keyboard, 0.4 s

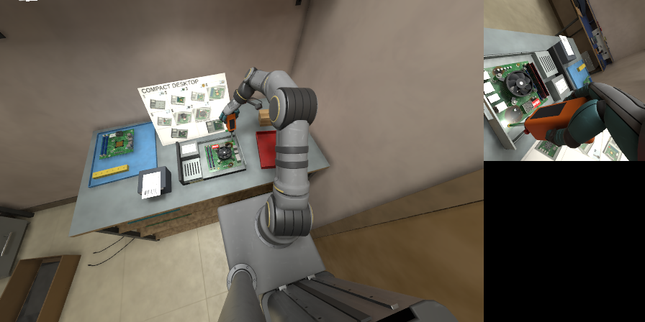R -55 556 550, -7 98 20, -90 3 -44, 36, tips 13 14 104, 17 62 105, 4 62 105. Base. Camera 744, 0 86 50, 100 0 0

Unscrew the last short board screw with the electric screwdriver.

> a1 r6 x15 thumb -2 1 0
